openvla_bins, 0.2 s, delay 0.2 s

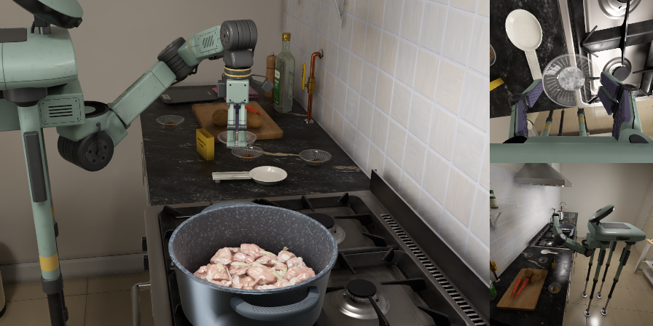R -20 -68 1459, -2 92 39, 2 40 -92, 93. Base. Camera 693, 2 -92 -39

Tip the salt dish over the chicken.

132 138 92 128 128 128 188 128 128 128
